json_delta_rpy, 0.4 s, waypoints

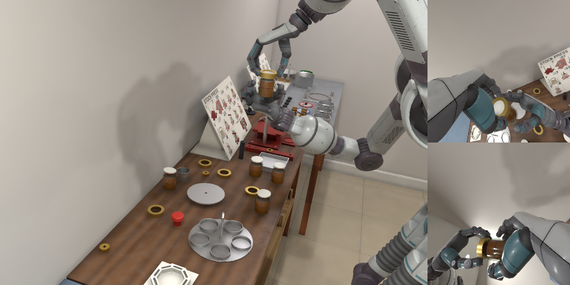R 553 -8 444, -30 64 71, 91 42 0, 75, tips 22 10 154, 33 105 154, 9 106 155. L 552 -2 506, 0 0 -100, -99 -16 0, 49, tips 21 -22 153, 33 -91 155, 9 -92 154. Base. Camera 307 1305 862, 27 -86 -43, -94 -33 7

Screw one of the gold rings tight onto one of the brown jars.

{"right": {"position": {"x": 0.5, "y": 0.2, "z": 0.7}, "rotation": {"roll": 0.0, "pitch": -0.1, "yaw": 0.0}, "thumb": {"thumb_x": 0.1, "thumb_y": 0.0, "thumb_z": 0.0}, "index": {"index_x": -0.1, "index_y": -0.1, "index_z": 0.0}, "middle": {"middle_x": 0.0, "middle_y": -0.1, "middle_z": 0.0}}, "left": {"position": {"x": 0.6, "y": -0.7, "z": 0.0}, "rotation": {"roll": 0.9, "pitch": -0.2, "yaw": 12.6}, "grip": 0.28, "thumb": {"thumb_x": 3.5, "thumb_y": -36.1, "thumb_z": -9.1}, "index": {"index_x": -2.4, "index_y": 18.1, "index_z": -4.1}, "middle": {"middle_x": 0.6, "middle_y": 17.0, "middle_z": -5.1}}, "base": {"forward": 0.1, "left": 0.1, "turn_left": 0.0}}
